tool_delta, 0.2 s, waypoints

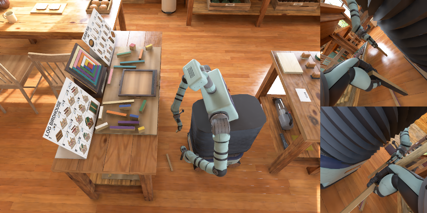R 171 1764 1058, 6 98 -20, 26 -21 -94, 0, tips -2 40 100, 18 38 104, 3 47 106. L 182 1737 816, -4 99 13, 35 14 -93, 3, tips 13 -30 104, 20 -48 106, 4 -44 104. Base. Camera 2048, -1 80 60, 100 1 0

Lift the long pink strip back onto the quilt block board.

R500500500500500500500t523515495i498489494m501492495 L500500500500500500497t507481492i496520490m500501500 B456479461
